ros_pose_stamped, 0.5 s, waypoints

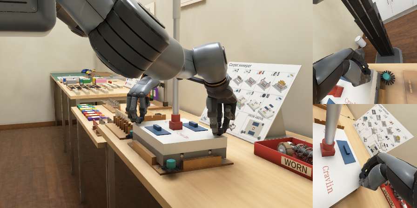R 547 -92 919, -1 -1 -100, 80 60 -1, 22, tips 16 28 123, 25 67 125, 6 66 125, -14 42 56. L 386 135 919, 0 0 -100, 79 61 0, 21, tips 16 -28 123, 25 -66 125, 6 -65 125, -14 -42 57. Base. Camera 83 -846 1130, 34 92 -16, 94 -35 0
right_pose: {position: {x: 0.5472, y: -0.0920, z: 0.9192}, orientation: {x: -0.447, y: -0.895, z: 0.005, w: 0.003}}
right_gripper: {position: 0.0215}
right_thumb: {thumb_x: 0.0164, thumb_y: 0.0281, thumb_z: 0.1234}
right_index: {index_x: 0.0253, index_y: 0.0665, index_z: 0.1246}
right_middle: {middle_x: 0.0056, middle_y: 0.0657, middle_z: 0.1248}
right_ring: {ring_x: -0.0135, ring_y: 0.0424, ring_z: 0.0562}
left_pose: {position: {x: 0.3864, y: 0.1349, z: 0.9194}, orientation: {x: 0.440, y: 0.898, z: -0.002, w: 0.001}}
left_gripper: {position: 0.0213}
left_thumb: {thumb_x: 0.0164, thumb_y: -0.0277, thumb_z: 0.1234}
left_index: {index_x: 0.0252, index_y: -0.0660, index_z: 0.1249}
left_middle: {middle_x: 0.0056, middle_y: -0.0649, middle_z: 0.1246}
left_ring: {ring_x: -0.0135, ring_y: -0.0423, ring_z: 0.0567}
base: {forward: 0.0000, left: 0.0000, turn_left: 0.000}

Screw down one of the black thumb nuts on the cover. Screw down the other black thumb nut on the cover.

right_pose: {position: {x: 0.5473, y: -0.0926, z: 0.9189}, orientation: {x: -0.408, y: -0.913, z: 0.006, w: -0.004}}
right_gripper: {position: 0.0260}
right_thumb: {thumb_x: 0.0163, thumb_y: 0.0250, thumb_z: 0.1233}
right_index: {index_x: 0.0254, index_y: 0.0693, index_z: 0.1245}
right_middle: {middle_x: 0.0056, middle_y: 0.0684, middle_z: 0.1248}
right_ring: {ring_x: -0.0134, ring_y: 0.0422, ring_z: 0.0563}
left_pose: {position: {x: 0.3857, y: 0.1353, z: 0.9196}, orientation: {x: 0.394, y: 0.919, z: 0.002, w: -0.001}}
left_gripper: {position: 0.0259}
left_thumb: {thumb_x: 0.0167, thumb_y: -0.0247, thumb_z: 0.1238}
left_index: {index_x: 0.0253, index_y: -0.0691, index_z: 0.1255}
left_middle: {middle_x: 0.0056, middle_y: -0.0670, middle_z: 0.1247}
left_ring: {ring_x: -0.0133, ring_y: -0.0415, ring_z: 0.0571}
